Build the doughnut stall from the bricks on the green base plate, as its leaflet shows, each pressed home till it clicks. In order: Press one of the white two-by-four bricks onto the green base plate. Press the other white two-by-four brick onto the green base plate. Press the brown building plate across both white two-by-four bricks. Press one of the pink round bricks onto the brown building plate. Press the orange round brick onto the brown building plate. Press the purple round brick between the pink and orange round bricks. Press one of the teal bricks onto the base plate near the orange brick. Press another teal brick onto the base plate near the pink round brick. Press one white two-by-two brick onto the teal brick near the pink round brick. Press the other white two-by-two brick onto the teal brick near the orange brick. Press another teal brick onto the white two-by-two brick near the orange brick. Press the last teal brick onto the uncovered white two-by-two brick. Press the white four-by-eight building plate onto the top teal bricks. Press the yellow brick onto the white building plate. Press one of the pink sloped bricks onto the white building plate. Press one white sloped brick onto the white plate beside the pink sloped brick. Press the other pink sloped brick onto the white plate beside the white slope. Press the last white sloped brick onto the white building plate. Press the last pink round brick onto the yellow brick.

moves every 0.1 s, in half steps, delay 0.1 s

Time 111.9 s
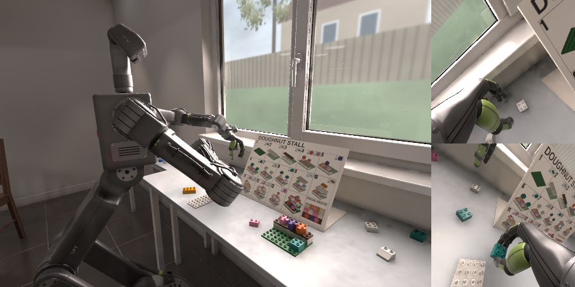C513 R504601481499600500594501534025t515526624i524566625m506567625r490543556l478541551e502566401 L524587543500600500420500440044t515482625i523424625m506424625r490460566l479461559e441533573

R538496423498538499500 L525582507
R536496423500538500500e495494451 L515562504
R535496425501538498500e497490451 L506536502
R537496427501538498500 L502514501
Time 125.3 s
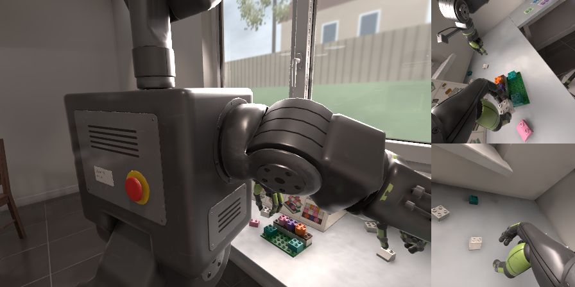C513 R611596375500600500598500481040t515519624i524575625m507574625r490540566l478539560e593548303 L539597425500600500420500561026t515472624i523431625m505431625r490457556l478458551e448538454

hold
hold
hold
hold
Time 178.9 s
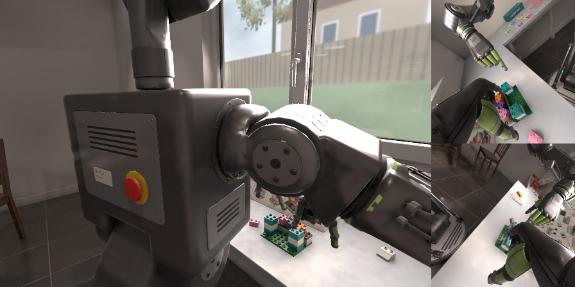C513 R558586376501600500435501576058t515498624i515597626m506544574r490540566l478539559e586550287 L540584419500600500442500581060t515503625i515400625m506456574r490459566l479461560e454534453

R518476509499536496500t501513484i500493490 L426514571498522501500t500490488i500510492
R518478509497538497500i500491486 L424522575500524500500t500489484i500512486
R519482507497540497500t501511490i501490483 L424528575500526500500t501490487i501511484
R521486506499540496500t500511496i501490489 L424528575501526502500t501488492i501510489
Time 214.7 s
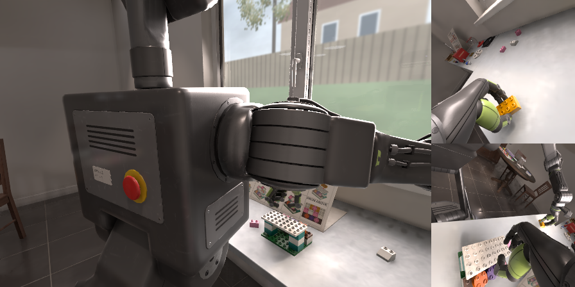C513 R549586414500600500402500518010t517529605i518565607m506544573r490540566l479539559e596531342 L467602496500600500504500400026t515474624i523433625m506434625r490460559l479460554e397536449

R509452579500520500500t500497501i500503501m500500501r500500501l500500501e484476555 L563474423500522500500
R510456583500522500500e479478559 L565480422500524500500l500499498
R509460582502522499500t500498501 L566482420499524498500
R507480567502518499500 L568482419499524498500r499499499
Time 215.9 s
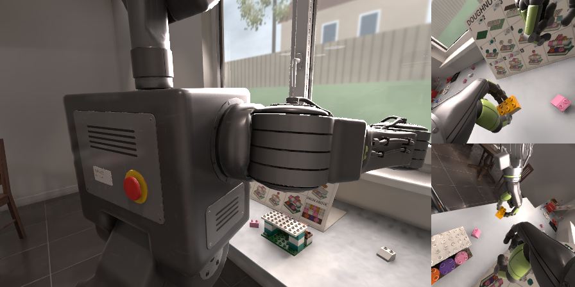C513 R552579439501600500408501539014t517527606i518568607m506544574r490540566l479539560e589527359 L509592447501600500455500411026t515474624i523433625m506434625r490458556l478458551e425542455

L566482420500524500500
L566484420500524500500
L566484420500522500500e585500486
L566484420500522500500
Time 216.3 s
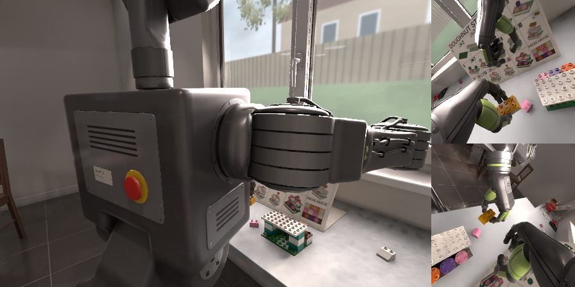C513 R552580439501600500408501539014t517527606i518568607m506544574r490540566l479539560e589527359 L524588430500600500440500420026t515474624i523433625m506434625r490458556l478458551e442544453

L566484420499524498500
L565490422499524498500
L563496423500522500500e575498468
L549508437500518500500
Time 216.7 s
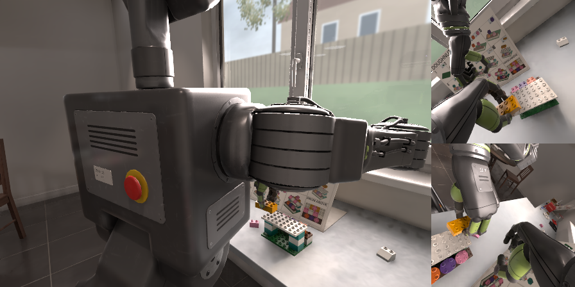C513 R552580439501600500408501539014t517527606i518568607m506544574r490540566l479539560e589527359 L540586411500600500426500433026t515474624i523433625m506434625r490458556l478458551e465543446

L535516457500514497500
L517514477500508497500
L504510492
hold
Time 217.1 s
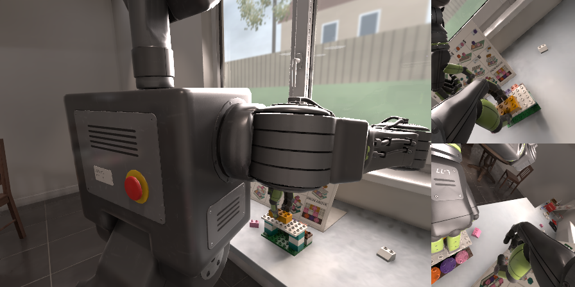C513 R552580439501600500408501539014t517527606i518568607m506544574r490540566l479539560e589527359 L546589405500600500421500438026t515474624i523433625m506434625r490458556l478458551e470545443

L497500500
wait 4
L497498500
R494498500 L496498501
R493498501 L494498502
hold
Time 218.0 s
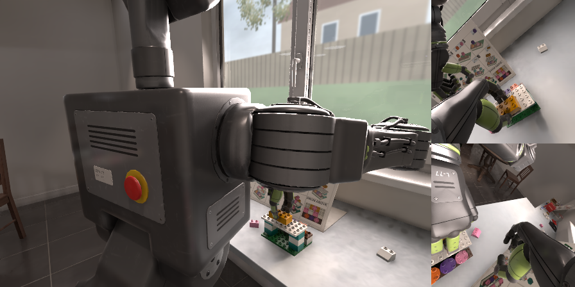C513 R552579439501600500408500539014t517527606i518568607m506544574r490540566l479539560e589527359 L546590405501600500421501438026t515474624i523433625m506434625r490458556l478458551e470545443

R497498500 L497498500
hold
hold
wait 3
L502506499501504502500
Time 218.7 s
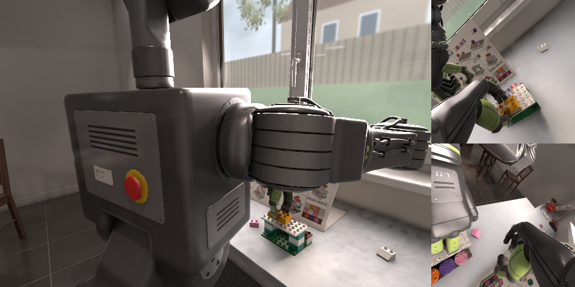C513 R551580439501600500408501539014t517527606i518568607m506544574r490540566l479539560e589527359 L545590405501600500421501438026t515474624i523433625m506434625r490458556l478458551e469545443

L503514497501506502500
L502512499
L499508498
L500504503
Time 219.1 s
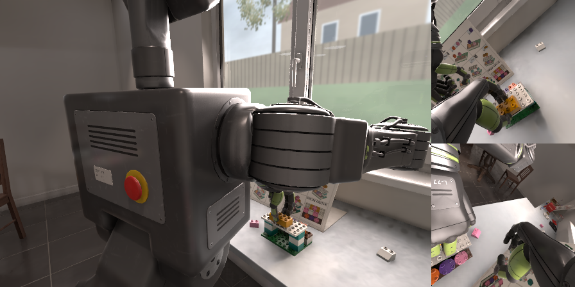C513 R551580439501600500408501539014t517527606i518568607m506544574r490540566l479539560e589527359 L546592405500600501420500440026t515474624i523433625m506434625r490458556l478458551e469546442

L501500504t502469488r500499500
L497500503
L490498501
L490498495
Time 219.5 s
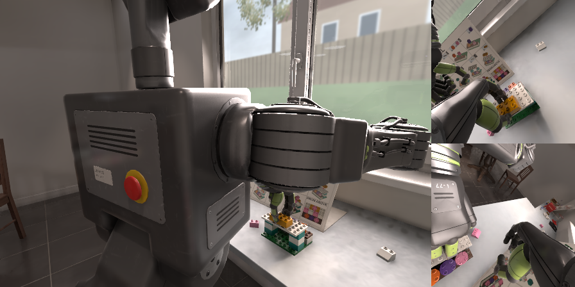C513 R551580439501600500408500539014t517527606i518568607m506544574r490540566l479539560e589527359 L546593406500600501420500440026t514474624i523433625m506434625r490457556l478458551e469546443

L495498491
L501498492
L505500496
L501506502
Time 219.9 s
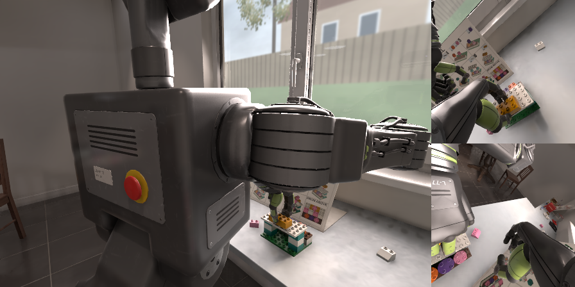C513 R551580439501600500408501539014t517527606i518568607m506544574r490540566l479539560e589527359 L546593405500600501420500440026t514474624i523433625m506434625r490457556l478458551e469547442

L495512504498500501500
L492518506500500503500
L492522506
L492524506
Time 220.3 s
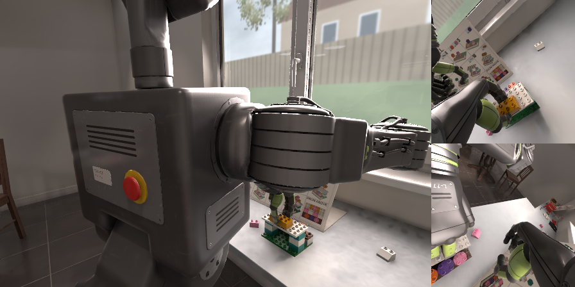C513 R551579439501600500408501539014t517527606i518568607m506544574r490540566l479539560e589527359 L546594405500600500419500441026t514474624i523434625m506434625r490457556l478458551e469547442

L491524505498500504500t504469489
L491522505
hold
hold
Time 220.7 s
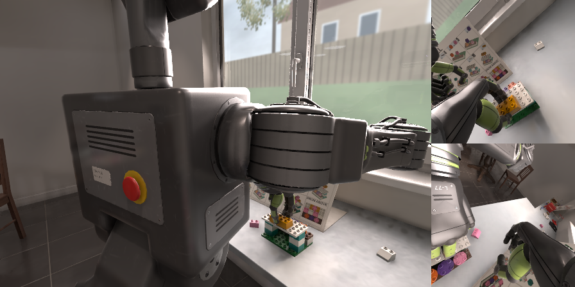C513 R551580439501600500408501539014t517527606i518568607m506544574r490540566l479539560e589527360 L546594405500600499419499441026t515474624i523434625m506434625r490457556l478458551e469547442

L491524505501498504500t504463485i498517494m499517492
L491528505t504462484i498518494m499518492e500502500
L491528505t504461484e499504498
L491526505
hold
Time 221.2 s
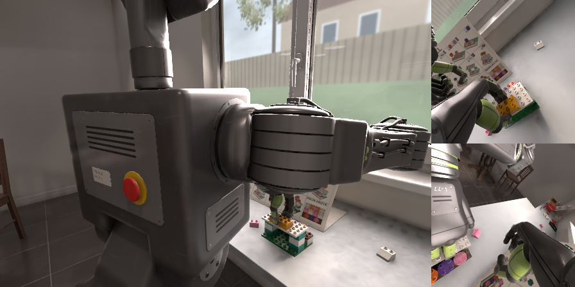C513 R551579439501600500408501539014t517527606i518568607m506544574r490540566l479539560e589527360 L546594405499600500419499441025t515475624i524434624m506435624r490457556l478458551e469547442

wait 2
L494514502501500502500t502479494i499509498m500509497
L497502500500500500500t500499500i500501500m500501500
L497500500t500502500i500498500m500498500
L497496500t500504500i500496500m500496500
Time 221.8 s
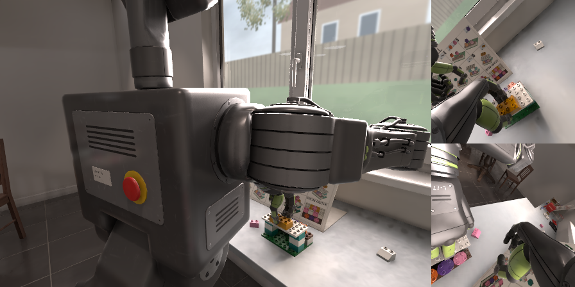C513 R551580439500600500408500539014t517527606i518568607m506544574r490540566l479539560e589527360 L546594405499600500419499441028t515477624i524434625m506434624r490457556l478458551e469547442

L496480498t500505499i500492500m500493500r500501502l500501501
L494460500t500505500i500492501m500493501r500500504l501503503
L481442511t500502501i500496501r500501505l501502505
L462434529t500500501r500501503l500501503e470462533
